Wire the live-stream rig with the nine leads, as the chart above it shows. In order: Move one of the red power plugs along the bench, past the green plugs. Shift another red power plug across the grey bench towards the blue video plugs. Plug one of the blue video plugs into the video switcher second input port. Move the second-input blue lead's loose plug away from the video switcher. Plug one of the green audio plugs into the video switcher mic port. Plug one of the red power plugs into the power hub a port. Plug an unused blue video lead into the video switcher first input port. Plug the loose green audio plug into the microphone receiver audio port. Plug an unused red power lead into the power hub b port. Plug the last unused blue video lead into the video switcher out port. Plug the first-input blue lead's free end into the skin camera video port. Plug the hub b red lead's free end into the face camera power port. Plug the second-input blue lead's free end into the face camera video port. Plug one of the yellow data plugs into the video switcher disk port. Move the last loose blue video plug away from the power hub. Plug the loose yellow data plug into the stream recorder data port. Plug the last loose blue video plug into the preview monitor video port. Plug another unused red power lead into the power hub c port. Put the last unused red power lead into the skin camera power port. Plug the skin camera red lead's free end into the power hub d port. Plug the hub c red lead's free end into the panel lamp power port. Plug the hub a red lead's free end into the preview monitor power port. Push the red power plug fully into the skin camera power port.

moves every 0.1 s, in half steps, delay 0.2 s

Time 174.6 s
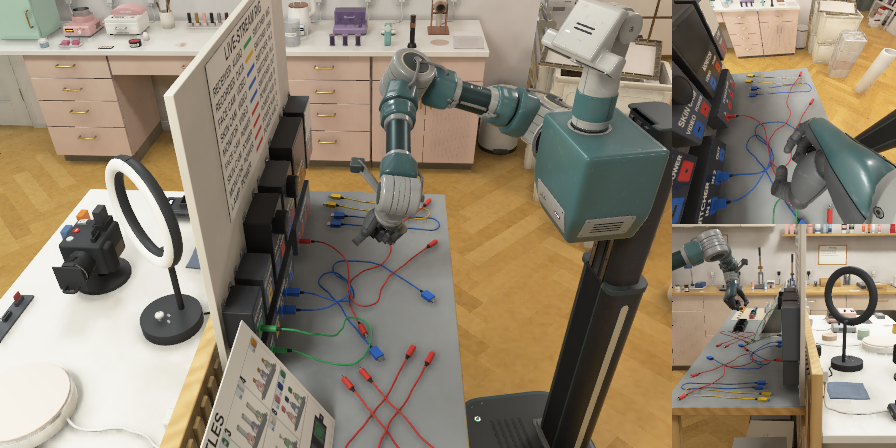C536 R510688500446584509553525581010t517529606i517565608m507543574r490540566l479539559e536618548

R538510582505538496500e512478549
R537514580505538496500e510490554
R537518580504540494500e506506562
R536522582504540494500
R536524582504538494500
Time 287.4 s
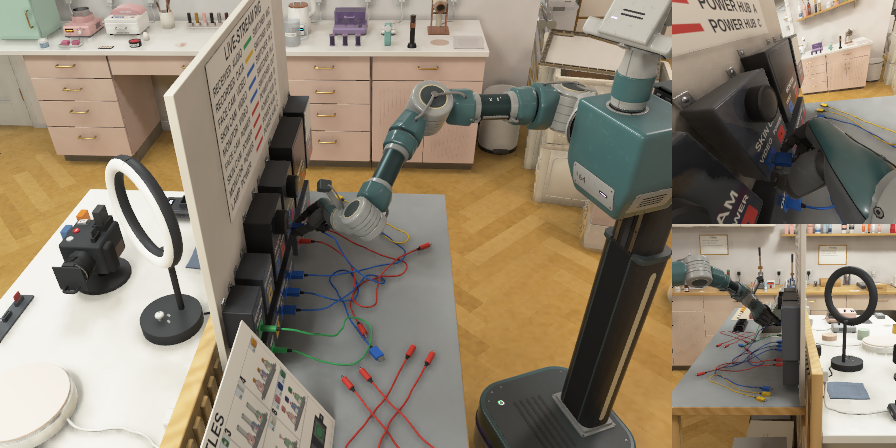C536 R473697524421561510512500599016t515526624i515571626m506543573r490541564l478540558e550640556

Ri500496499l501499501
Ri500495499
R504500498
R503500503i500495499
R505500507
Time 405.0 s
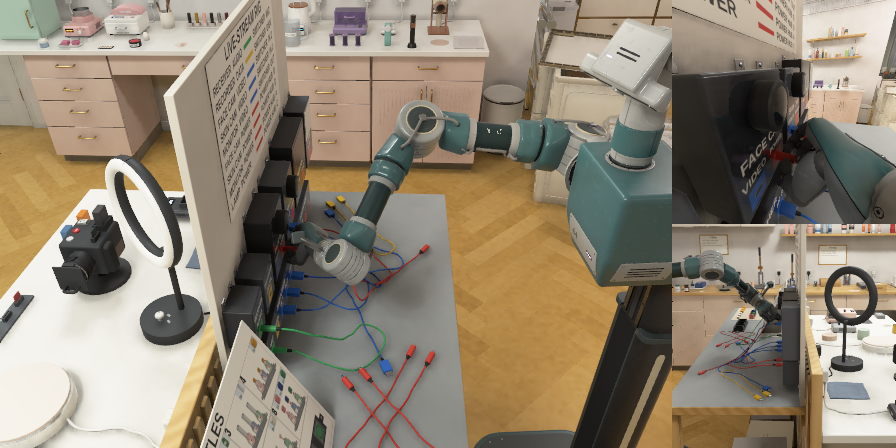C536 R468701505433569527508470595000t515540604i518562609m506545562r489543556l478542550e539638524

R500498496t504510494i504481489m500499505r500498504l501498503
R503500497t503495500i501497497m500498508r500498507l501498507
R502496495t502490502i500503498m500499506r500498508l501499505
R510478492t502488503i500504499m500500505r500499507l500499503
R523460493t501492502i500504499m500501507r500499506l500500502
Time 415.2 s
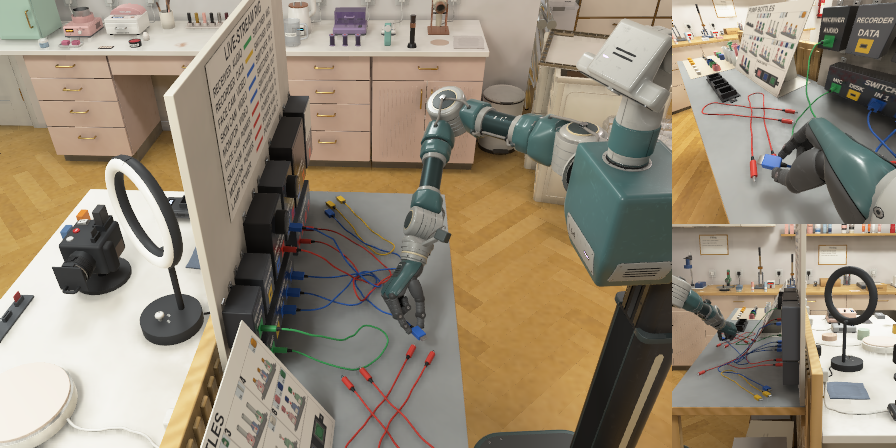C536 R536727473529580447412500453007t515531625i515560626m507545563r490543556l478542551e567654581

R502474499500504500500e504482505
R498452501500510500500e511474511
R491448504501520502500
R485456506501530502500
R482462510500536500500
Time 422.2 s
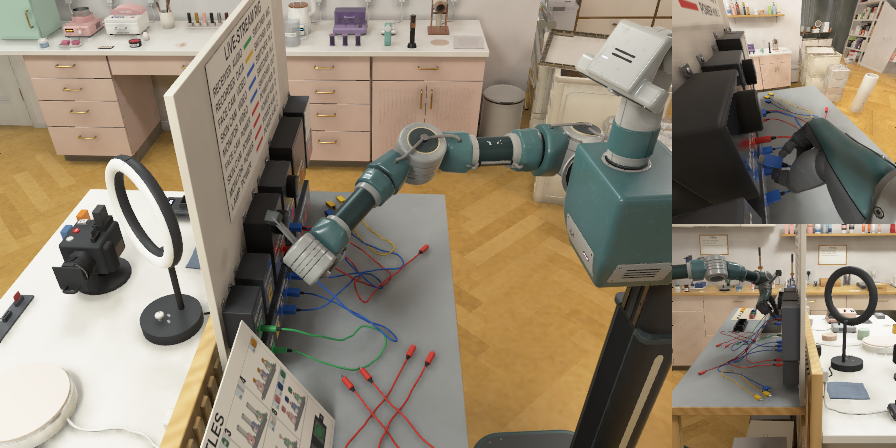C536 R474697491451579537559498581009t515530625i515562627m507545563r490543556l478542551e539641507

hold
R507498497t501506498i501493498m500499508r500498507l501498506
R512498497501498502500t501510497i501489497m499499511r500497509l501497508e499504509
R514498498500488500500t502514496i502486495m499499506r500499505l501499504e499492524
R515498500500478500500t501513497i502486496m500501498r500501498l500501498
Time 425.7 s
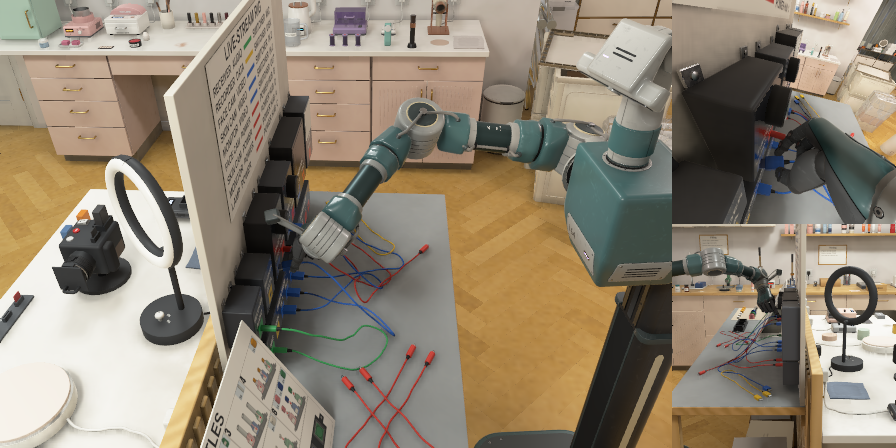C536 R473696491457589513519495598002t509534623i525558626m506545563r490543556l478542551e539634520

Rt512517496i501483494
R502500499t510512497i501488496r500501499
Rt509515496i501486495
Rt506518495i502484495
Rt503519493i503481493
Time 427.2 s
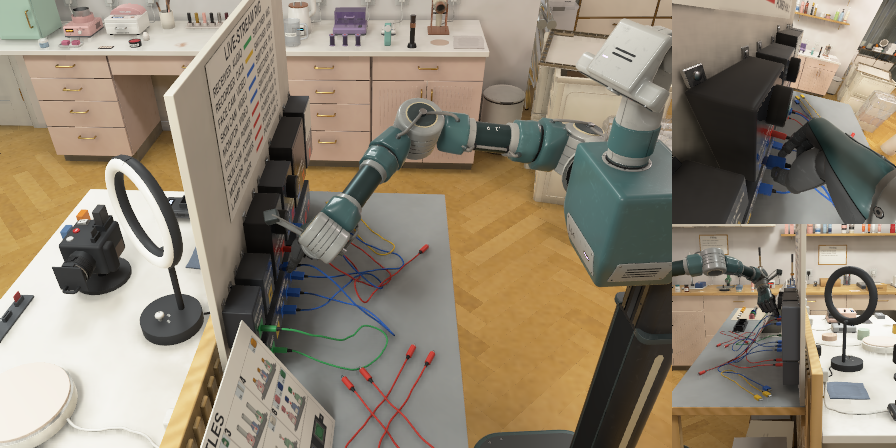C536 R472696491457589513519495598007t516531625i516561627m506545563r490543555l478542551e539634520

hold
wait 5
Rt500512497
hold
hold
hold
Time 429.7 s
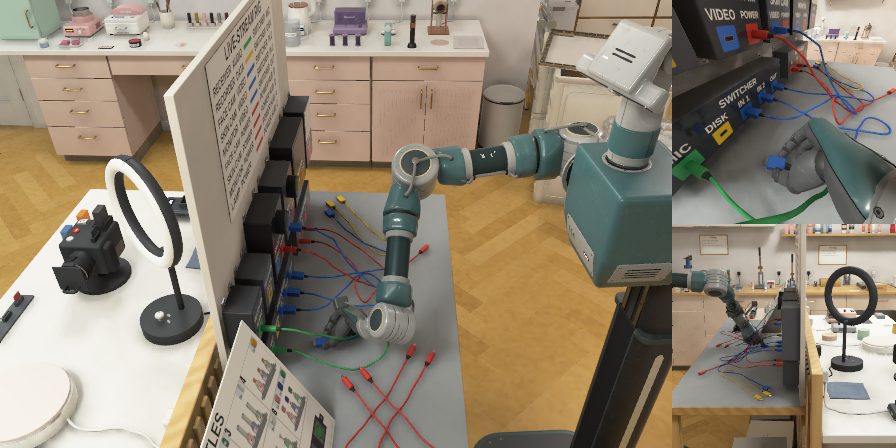C536 R489737473440580498497500600007t515530625i515561626m507545563r490543556l478541551e538656514

hold
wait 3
R503498501
hold
hold
hold
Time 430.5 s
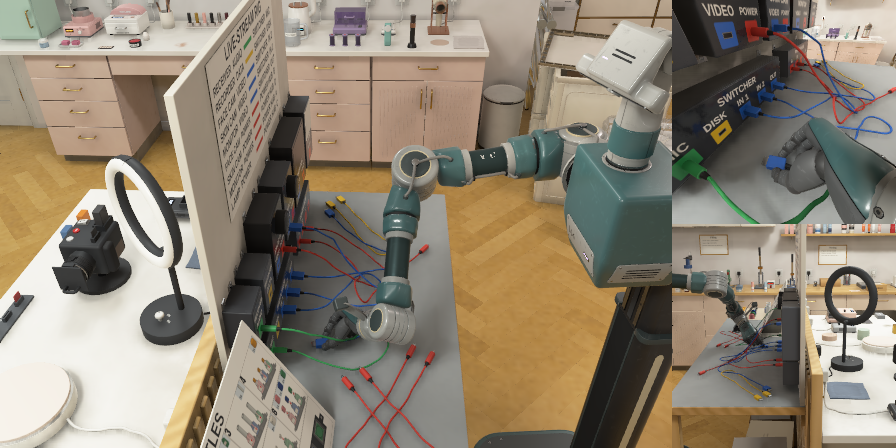C536 R489738474440580498497500600007t515530625i515560626m507545563r490543556l478541551e539657514

Ri502489497r500499500l500500501
Rt500507498i501493498m500500502r500499502
Rt500500499i500501499m500497505r500497504l501499503
Rt500496499i499507499m500499506r500498506l500499504
Rt500495499i499507499l500499504
Rt500495500i499507500m500500503
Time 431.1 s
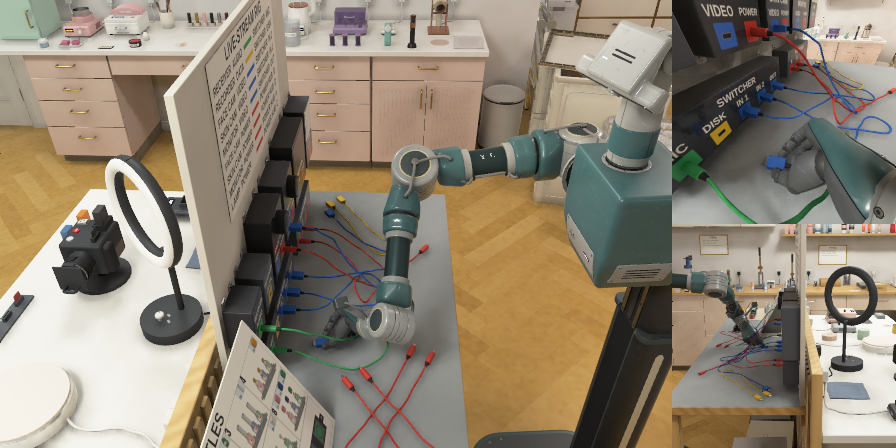C536 R489738474440580498497500600008t515530625i516561626m507544565r490542558l478541552e538657514

Rt500498500i500503500m500500502r500500502l500500502
Rm500500502r500500502
Ri500499500m500500502r500500502l500500502
Rm500500502r500500502
Rm500500502
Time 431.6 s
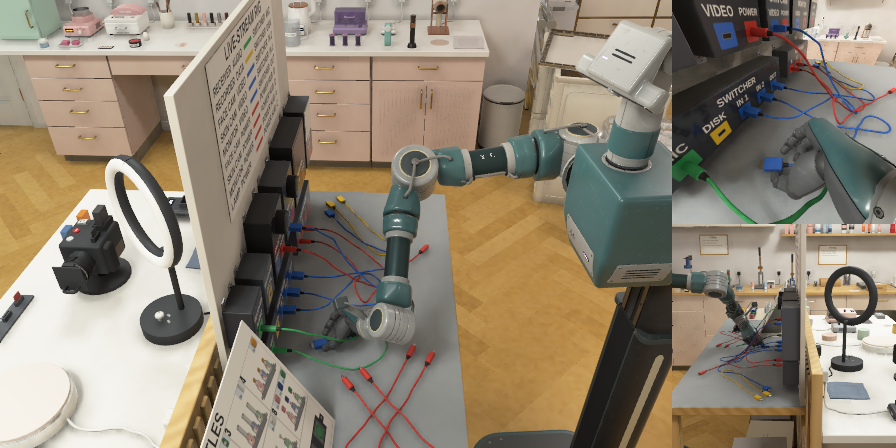C536 R489738474440580498497500600016t515525624i515569625m507544571r490540564l478540557e538657514

R507502497500502500500m500500502
R512504497500504500500l501499501
R510504498
hold
R504500498i500498500
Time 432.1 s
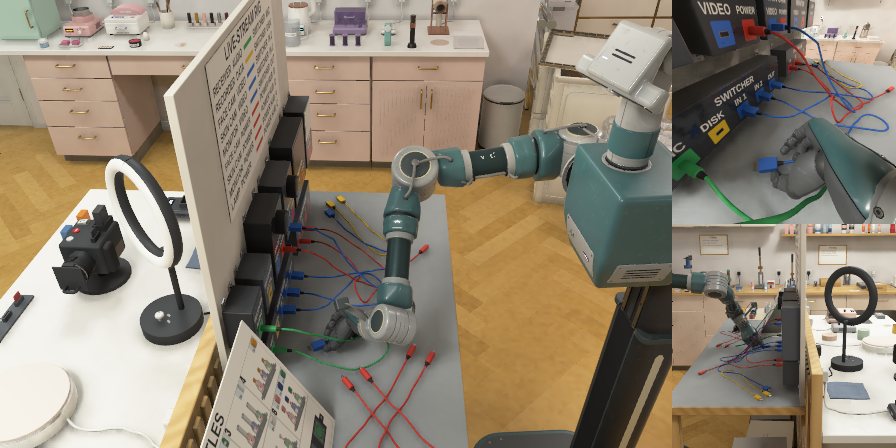C536 R490738474440580499498500600015t515525624i515568625m507543574r490540566l478540559e539658514

Rt500507499i501492499m500500499r500500499l500500499
Rt500514497i502486496m500500497r500500497l500500497
R500498500500488500500t501515497i502486496l501500497
R496494502500474500500t499494501i499507501m499500501r500500501l500500502e499494529
R493492503501466502500i498513503l500500502e500496548
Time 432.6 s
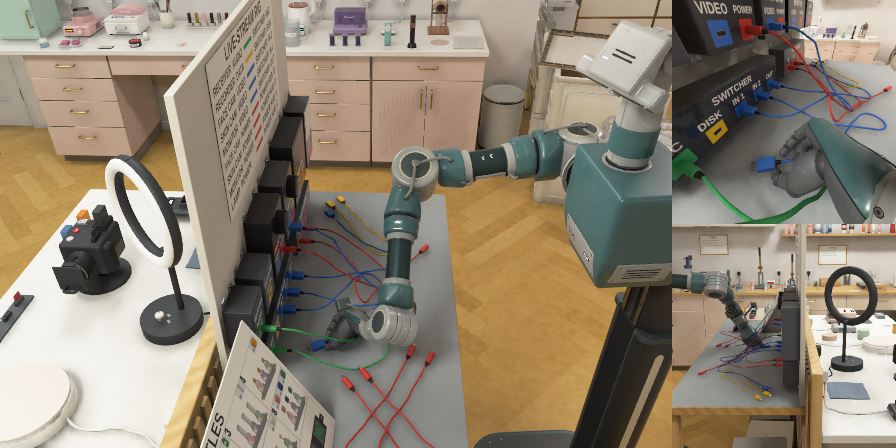C536 R491738474440580499499500600006t516531623i516561624m507543573r490540565l479539558e539658514

R494496500500470500500i498512503e501496539
R497498499500484500500l500500501
R501498497t500499500
hold
hold
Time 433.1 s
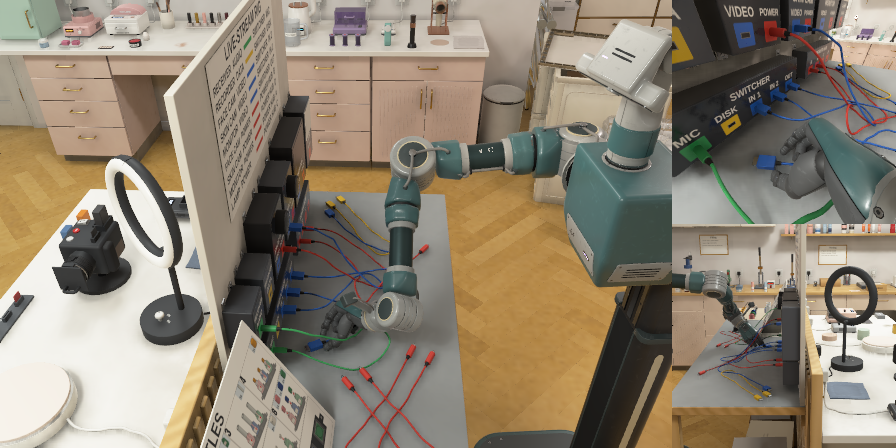C536 R489737474442580486476500597015t515526624i515568625m506543574r490540566l479539559e538656522

hold
hold
hold
hold
R495500498500490500500
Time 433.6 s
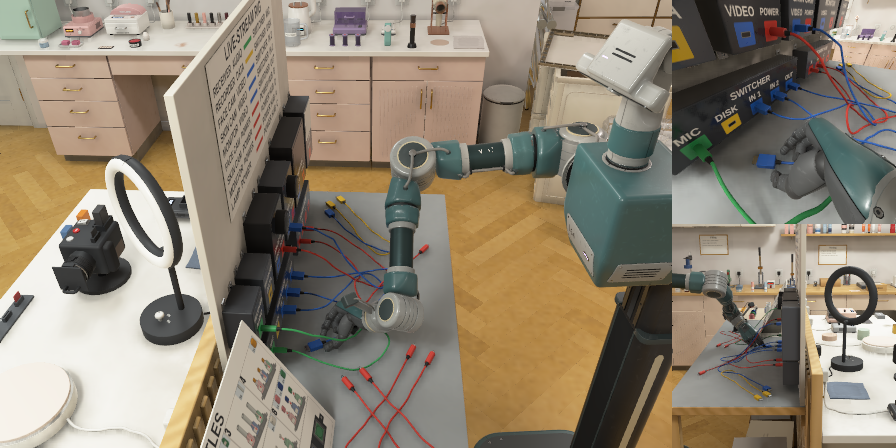C536 R489738474442580486476500597015t515525624i515568625m506543574r490540566l479539560e538656522

R488500498500480500500e502500525
R487502501500478500500e503508527
R491504499500482500500e504514524
R495504498
hold
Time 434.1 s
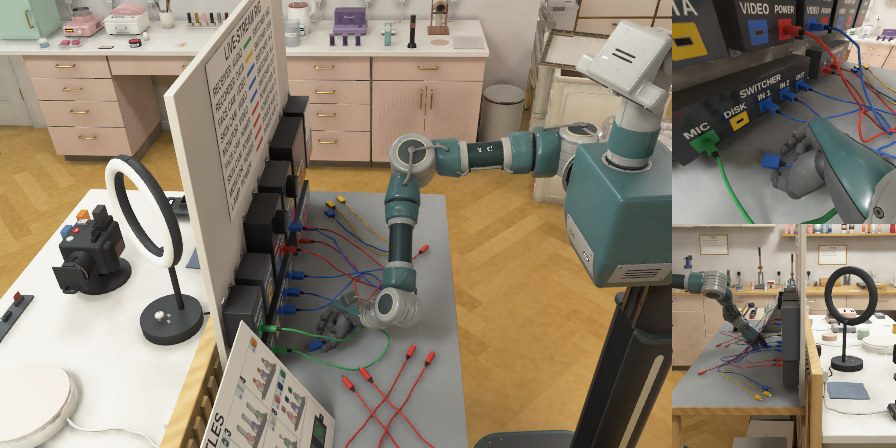C536 R487738473444580479464500593015t515525624i515568625m506543574r490540566l479539560e539657525

hold
R499502498500496500500t500504500i500495500
R499500498500494500500
Ri500494500
Rt499503501i500494500
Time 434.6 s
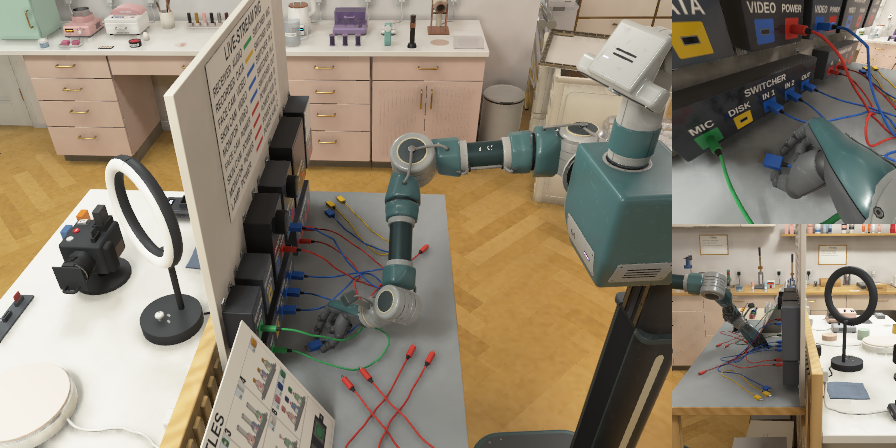C536 R486738473445580476460500592013t515527624i515566626m506543574r490540566l479539560e539657528

Rt499503501i500494500
Rt500504500i501493499
Rt500503499i501494498
Rt500507497i502490496m500500498r500500498l500500498
Rt500509497i502489496m500500497r500500497l501500497
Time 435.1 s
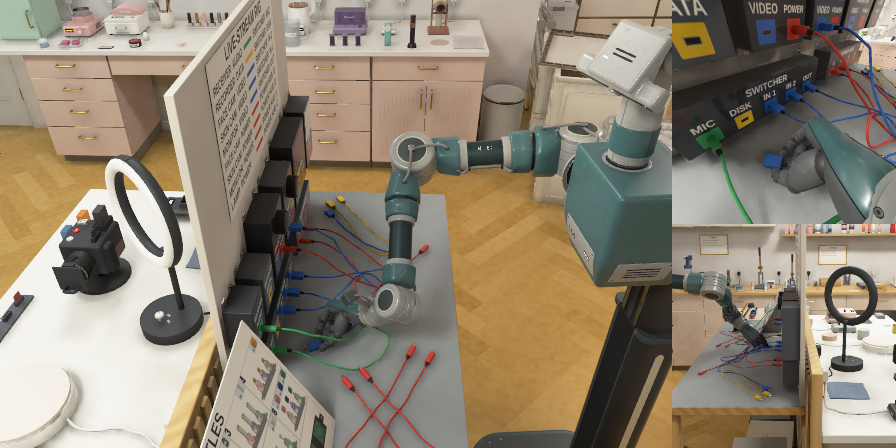C536 R486738473445580475459500591007t515530625i515562626m506543574r490540566l479539560e539657528

Rt500510497
Rt500509498i501492498m500500497r500500497l501501497
Ri501491498m500500497r500500497
R501496497t500510498m500500497l500500498
R501490497i501490497m500500497r500500497l500500498
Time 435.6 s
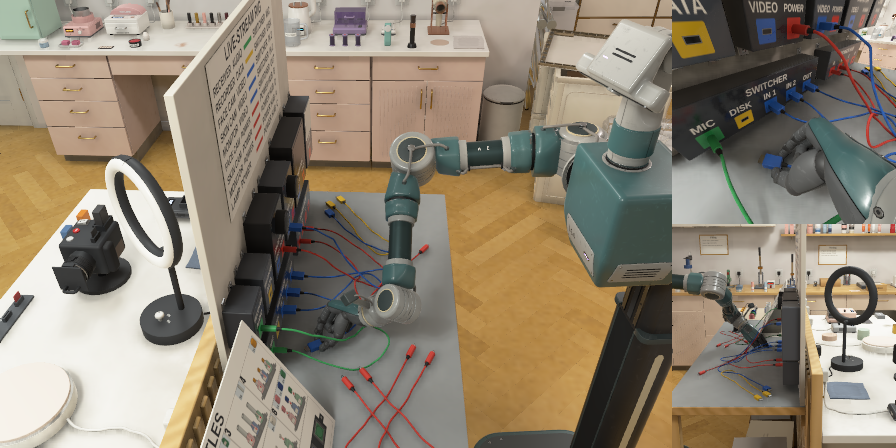C536 R486738473445580475459500591007t516530624i516561626m506544570r490540562l479540556e539657528

R504480498m500500497l500500498
R509464501501506502500
R513446501501514502500t501510497m500500497r499501498l500501498
R513428505500522500500
R512418514500528500500t501511497i502490497m500501497r500501498
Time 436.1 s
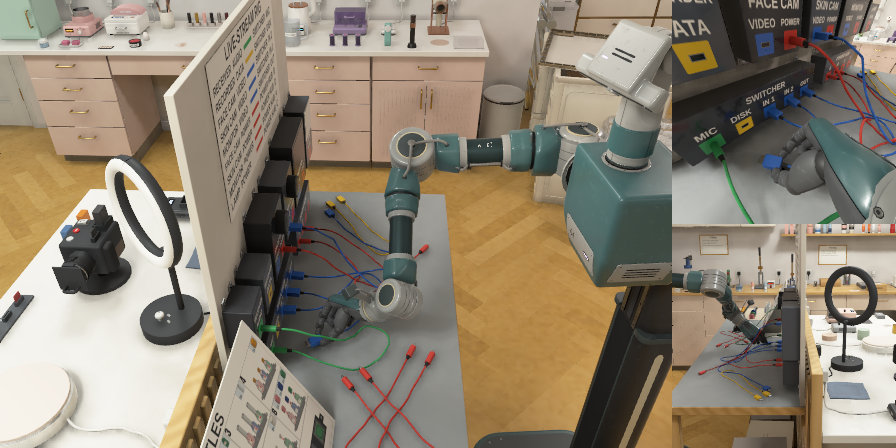C536 R487734473445580476461500592007t515530625i515560626m506544566r491540559l479540553e539655529

R508414525500532500500r500501499l500501499
R506414530502534499500t501513496i502488496
R502416532502534499500t502515495i502486495r500501499e503448497
R498420531500534500500t502517495i502484494r500501499e505436491
R486432534500530500500t502518494i503482493e507436491
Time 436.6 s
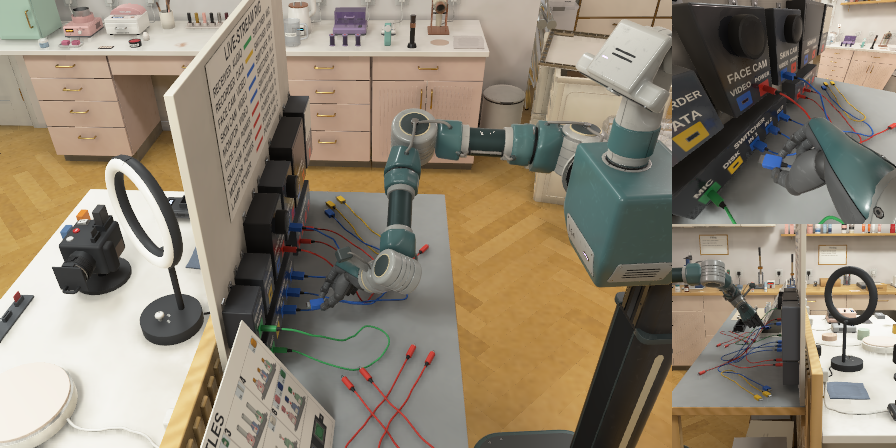C536 R489711480441580493488500599007t515530624i516560626m506545563r490542557l478542551e539645530

R473446535500524500500t502516495i503484494r499501499e506454493
R465468525500516500500t501510497i502490497e502482495
R464486517i501491497e500496494
R479496507502502499500e499500492
R494498500e498504496
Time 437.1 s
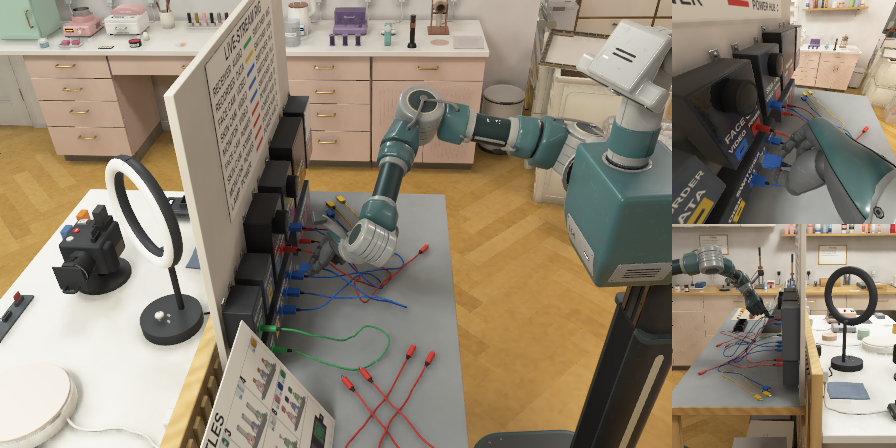C536 R482697489440580506510500599007t516530624i517560626m506545563r490543556l478542551e541632529

R503498497
hold
hold
hold
R503500497
hold
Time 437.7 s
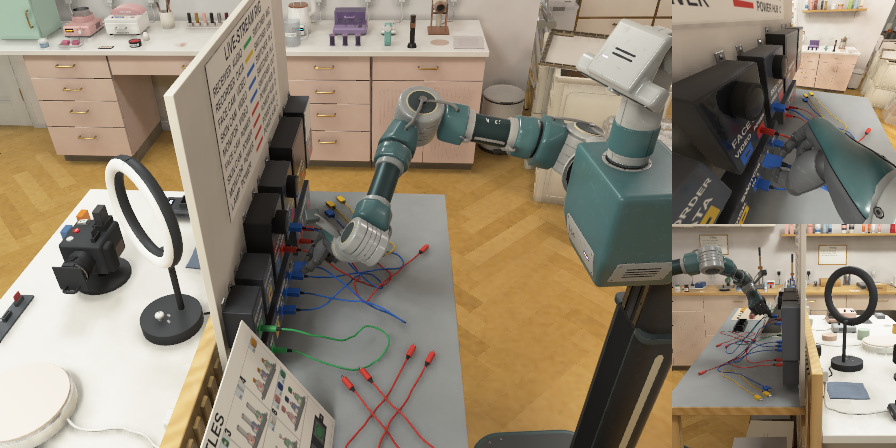C536 R480697490441580507511499599007t516531624i516561626m506545563r489543556l478542551e540632529

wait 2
R491498499501504497500
R481498501505508496500
R477498501505506496500
R478498500
R484498502
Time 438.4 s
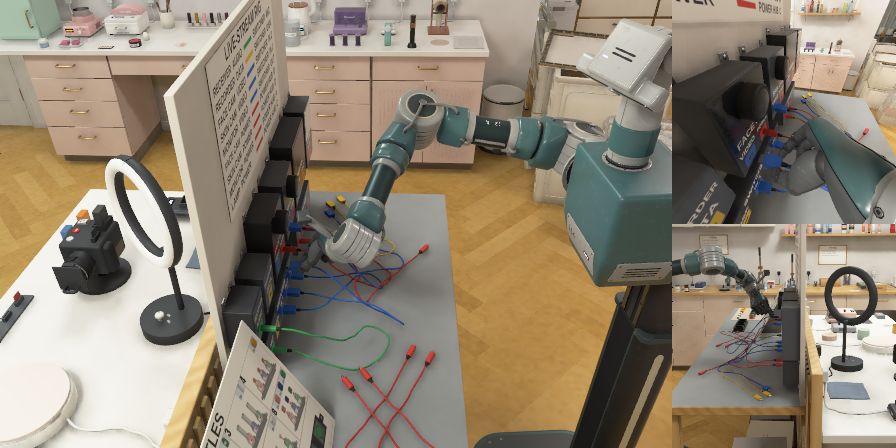C536 R477697490443581510514497599007t516531624i516561626m506545563r489543556l478542551e540633526

R490498502
R494498500
R496498500t502509498i501490497
Rt502510498i501489497
Rt503512497i502487496
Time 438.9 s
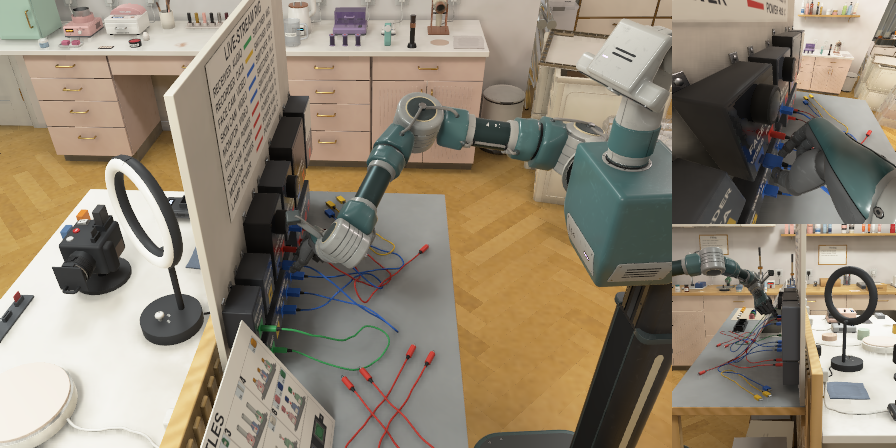C536 R474697491443582511514497599007t515531624i516561626m506545563r489543556l478542551e540633525

Rt503515496i503485495
Rt503516495i503483494
Rt503518494i503481493
Rt503520493i503480492
hold
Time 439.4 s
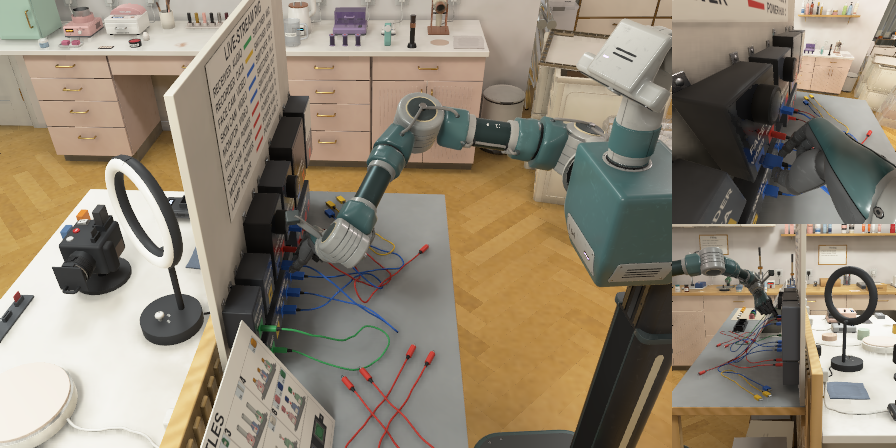C536 R474697491443582511514497599006t516531624i516561626m506545563r489543556l478542551e540633525

R501498497503500501500
R500498496508500499500
R498498496506500500500
R500500500490500502500
R499498503480500504500
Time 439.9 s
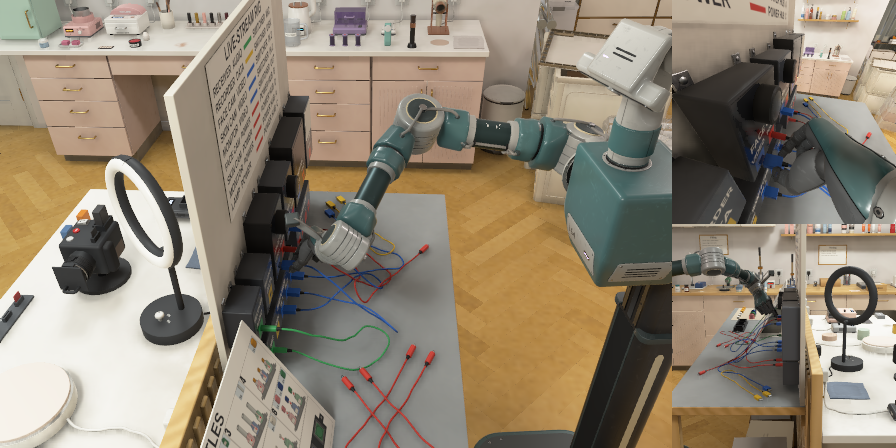C536 R473697491444582513514494599006t515532624i516561626m506545563r489543556l478542551e540634523

R498498501494500502500
R498498496508500499500
R500500494508500499500
hold
hold
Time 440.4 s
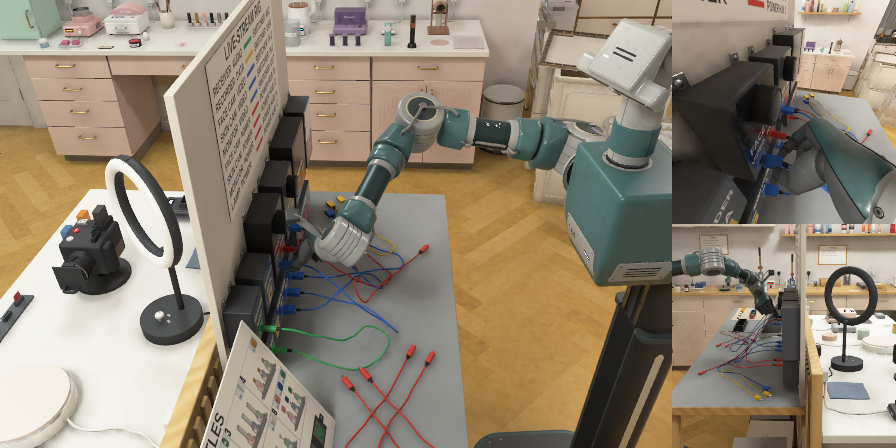C536 R473697491443582510514497599006t515532624i516561626m506545563r489543556l478542551e540634525

R500498500501492502500
R502498499501484502500
R502498499500482500500
R502498499500482500500
R502498499500482500500
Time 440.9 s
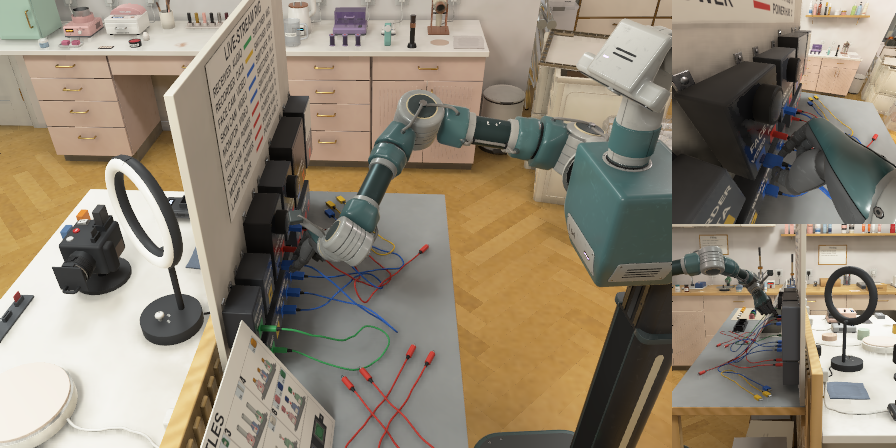C536 R473697491442581508509497600006t516532624i516561626m506545563r489543556l478542551e540633526

R501500497500482500500
R503500497500488500500
R500498496
hold
hold
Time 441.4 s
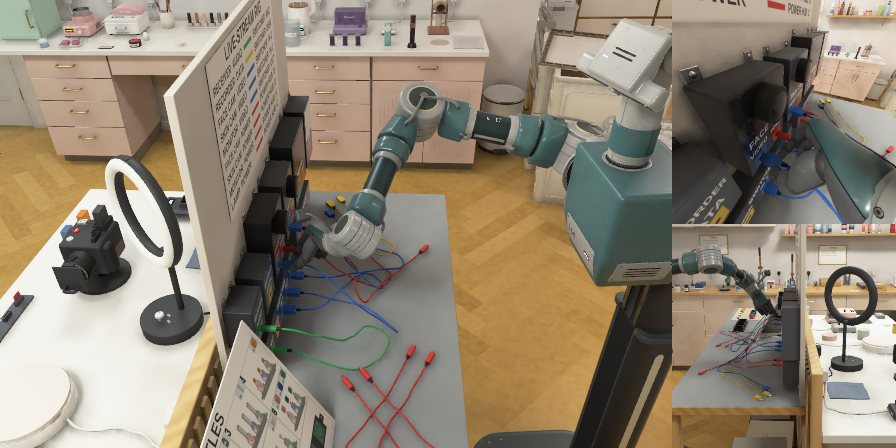C536 R474697491442582500495497600006t518532624i516561626m506545563r489543556l478542551e541631531

R500498496500492504500
R502498495499486507500
R502498495499484507500
R502500495498484505500
R501500493498484505500t498518494i503479492
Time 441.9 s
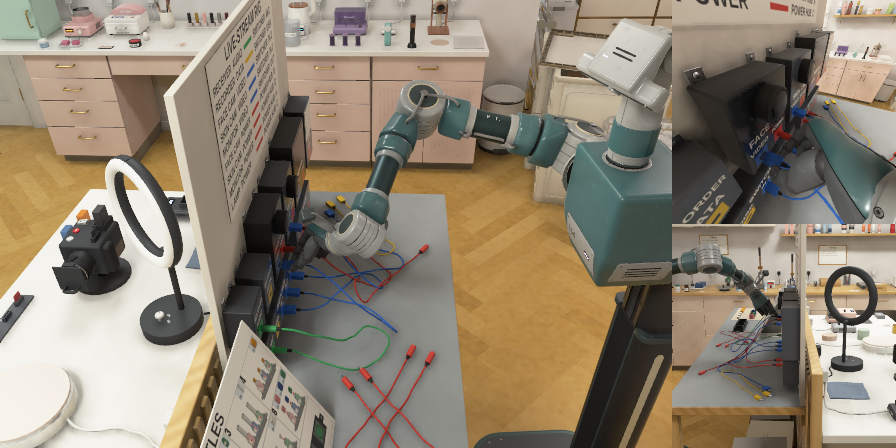C536 R474697491441580497490497599006t519532624i516561626m506545563r489543556l478542551e541630533

R501498493498484505500
R501498493500490504500
hold
hold
Rt496518494
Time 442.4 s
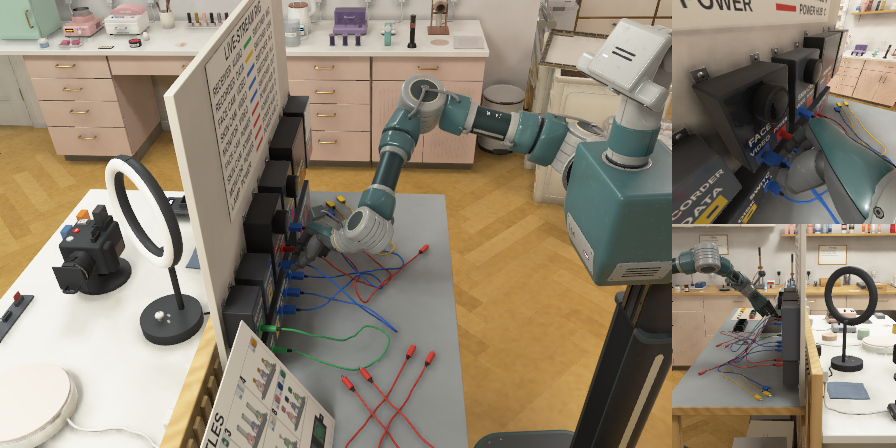C536 R474697491438578490480497598006t520532624i515561626m506545563r489543556l478542551e543629538

hold
R500498489
R501498487
R500498485t495518494i504478492
R500498485
R500498485
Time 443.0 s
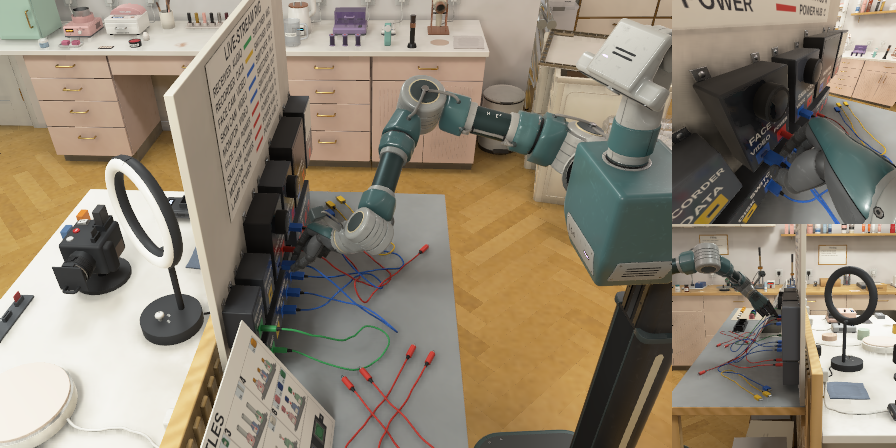C536 R474697491438578490480497598005t520532624i515561626m506545563r489543556l478542551e543629537

R504498494500498500500t500513496i503484495
Rt502508498i502489497
Ri501490497
hold
hold
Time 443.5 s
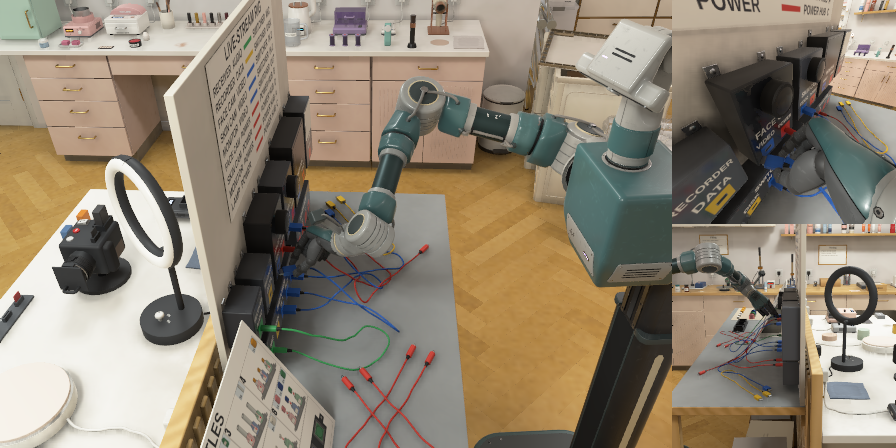C536 R474697488438578489478497598006t512531624i516561626m506545563r489543556l478542551e542629536

R523504488499500498500
R543514478498498494500
R545540468498494494500
R537566459498492496500t503509497
R529584455500490496500
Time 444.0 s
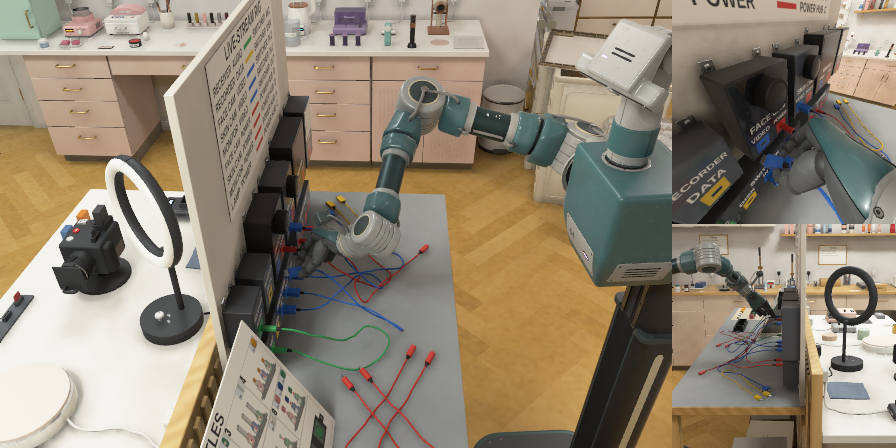C536 R478698487440579488478498597007t513531624i516561626m506545563r489543556l478542551e542630536

R525590455500488496500
R517592463499488498500e489574479
R509590470499490498500e492578482
R505582481501492497500t501511497
R503570486502494499500t501510498
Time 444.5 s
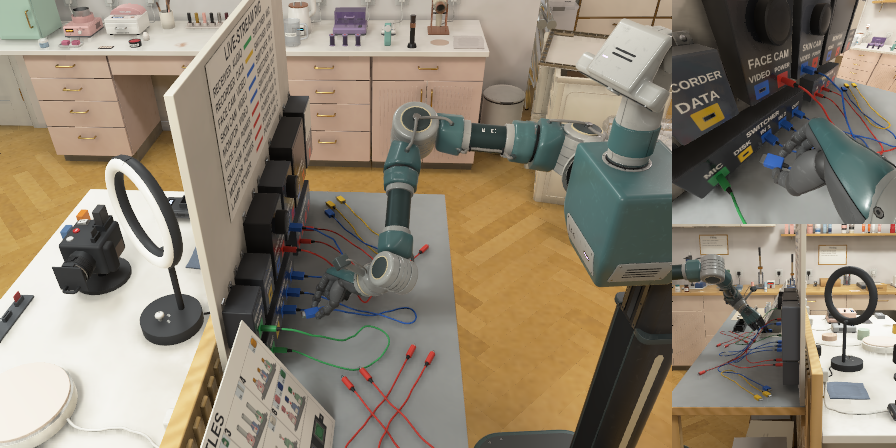C536 R485720476444581482469500595007t515530624i516561626m506545563r489543556l478542551e539643529

R501554493
R503538497
R502520499
Rt502510497
hold
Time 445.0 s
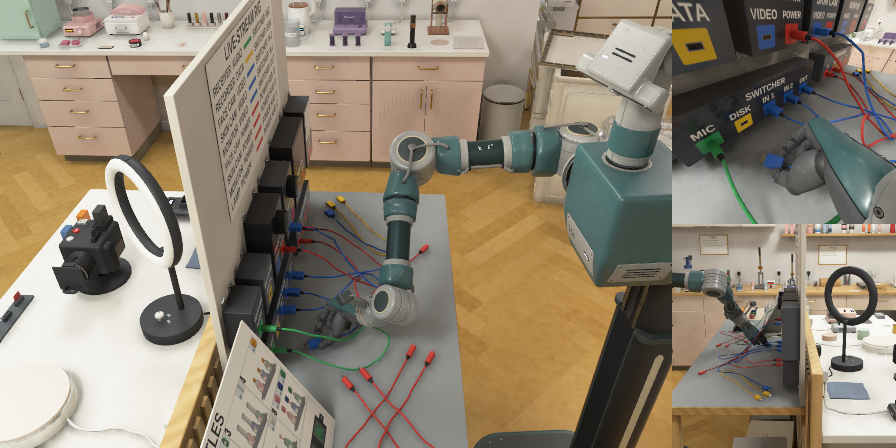C536 R486737473446581480465500594007t515530624i516561626m506545563r489543556l478542551e539655525

hold
Rt501507498i501493498
Rt500502499i500497499
Rt500499500i500501500
Rt500499500i500501500
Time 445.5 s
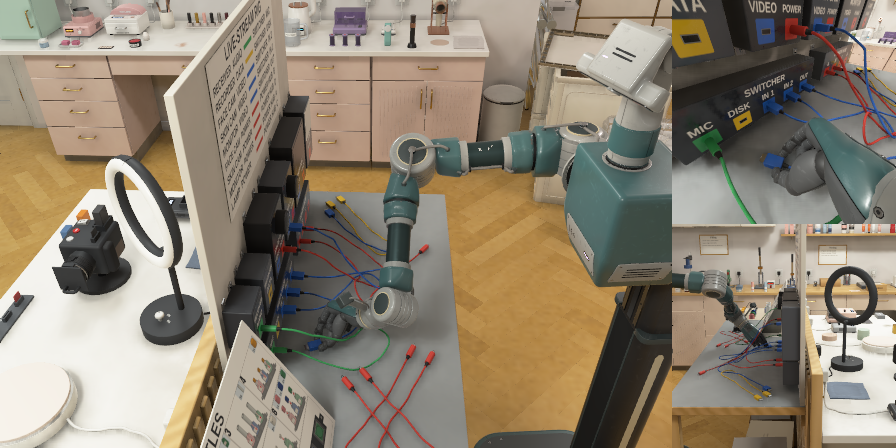C536 R486738473446581480465500594007t515530624i516561626m506545563r489543556l478542551e539656525

Rt500498500i500502500
Rt500497500i500502500
Rt500495500i500504499
hold
hold
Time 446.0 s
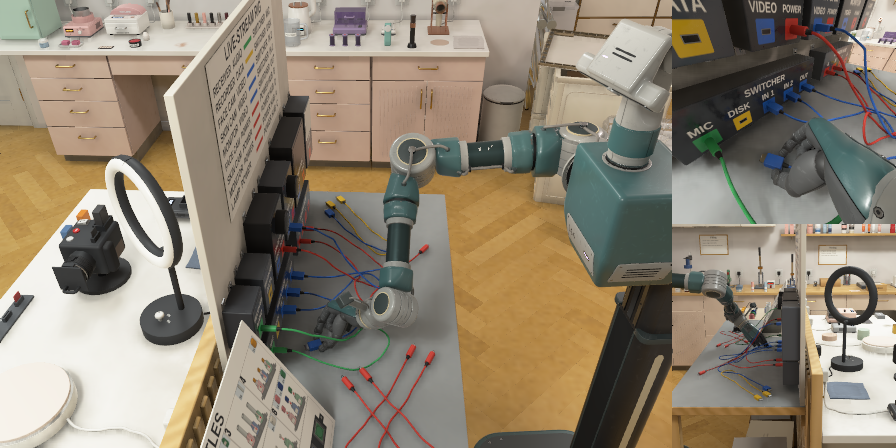C536 R486738473446581480465500594011t515528624i515563626m506545563r489543556l478542551e539656525

Rt500498500
Rt500499500
R504500498t500500501
R506500500t500501500
R512502502499500503500
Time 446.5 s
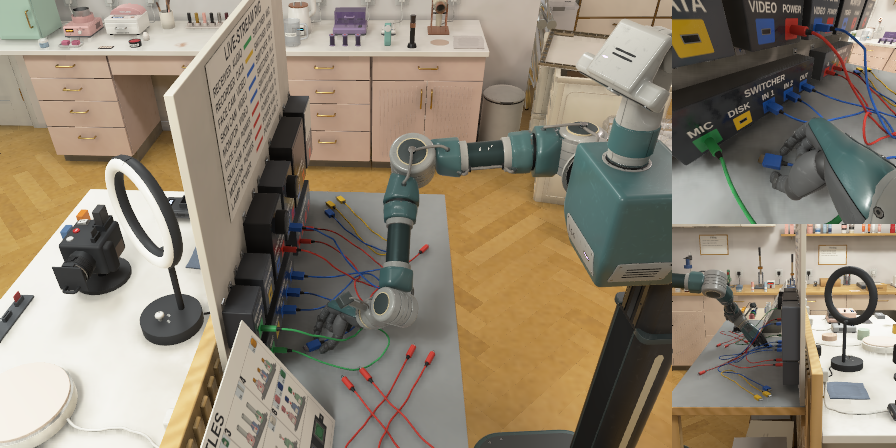C536 R486738473446581480465500594017t515524624i515567625m506545563r489543556l478542551e539656525

R514502503498500505500
R512502502
Rt498501500m500499511r501497510l501497509
Rt499504499i500496499l501497508
Rt499511497i501489497m500500506r500499506l501499505
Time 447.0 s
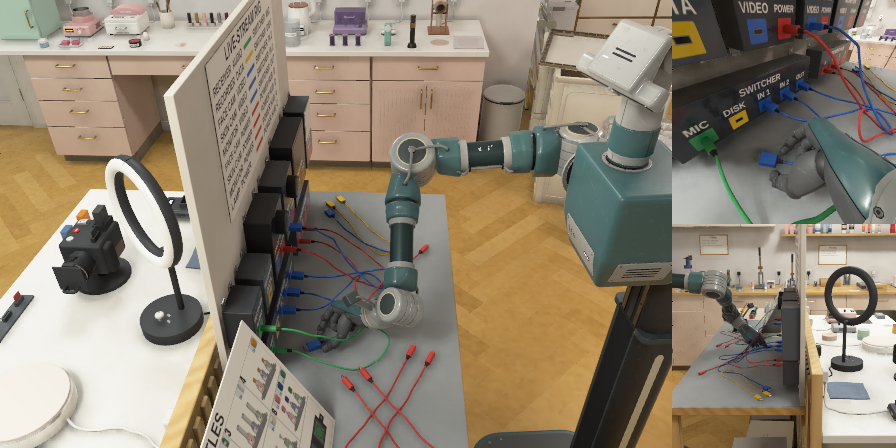C536 R488738474444580479465500594015t516525624i516567625m506545563r489543556l478542551e539656526

R502500499500498500500t500518495i502482495m500500498r500501498l500501498
R499500503500490500500t500513497i502488497r500500497l501500497
R498498505501484502500m500500497r500500497l501500498
R499498503501488502500t500500501i500501501m500500497r500500497l501501498
Rt500496502i499504502m500500497l500500498
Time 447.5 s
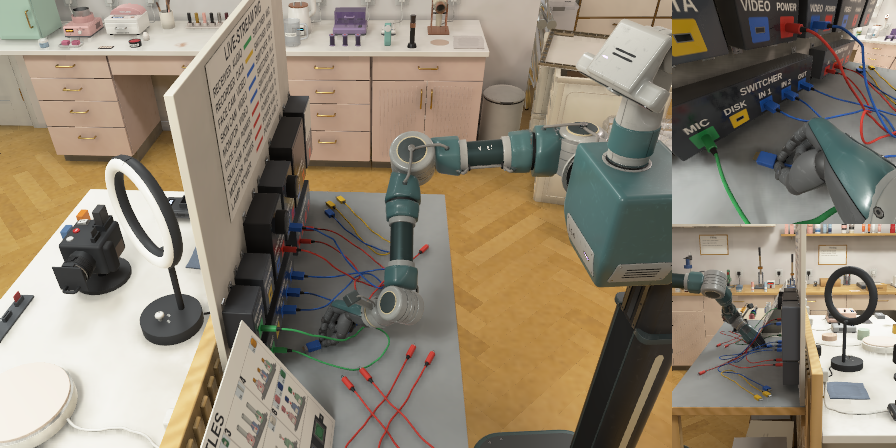C536 R488739474445580477462500593000t516538621i517553622m506543569r490541562l479540556e539656527

Rt499496502m500500497r500501498l500500498
Rt499498501i499502501m500501499l500501499
hold
Rt500501500i500498500
Rt500502500i500497500r499501499
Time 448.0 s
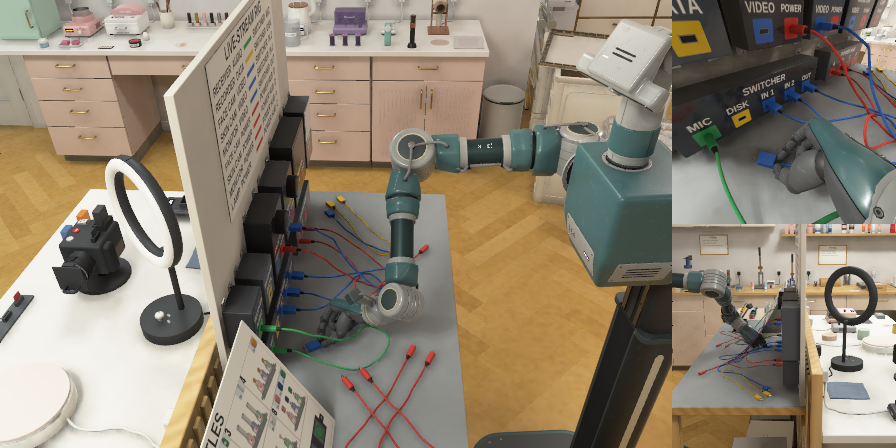C536 R487739474445580474457500590000t516536623i516557624m506544566r490541559l479540553e539655529

Rt500504499i501496499m500500499l500500499
Rt500505499i501495499m500500498r500501498
R502500499t499501500i500499500r500501499
Rm500500501
Rr500500501l500500501
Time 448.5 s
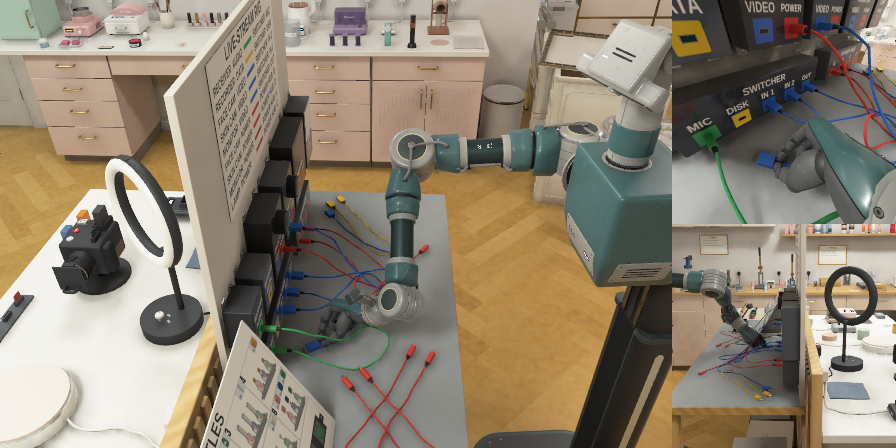C536 R487739474445580474457500590000t516538623i517554624m506544564r490542557l478541552e539655528

Rt499501500r500499502
Rm500500501
Rt499503499i500497499
R501498497
R501494497
R502486499
R502478499t500502500r500500499
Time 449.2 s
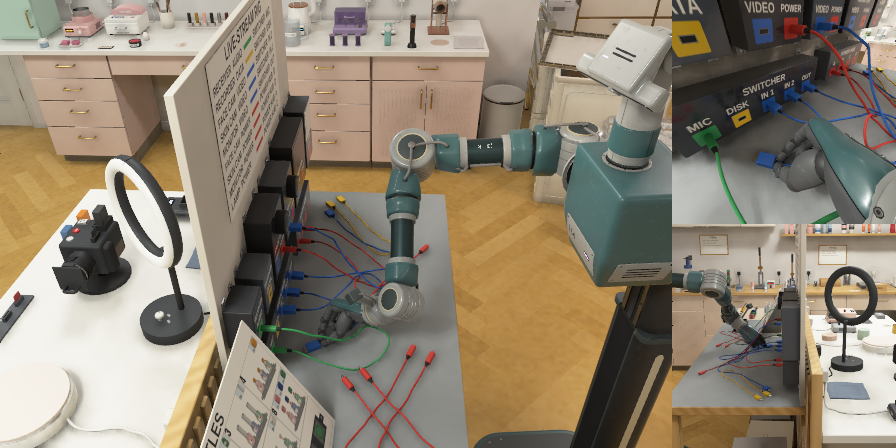C536 R487738474445580474457500590000t516538623i516554624m506544566r490542559l478541553e539655529

R502472499m500500499
R503472497t500503499i500498499r500501499l501500499
R503480497t500500502i500501502m500499508r500499508l501498506
Rt500500502
Rt500501501i500500501
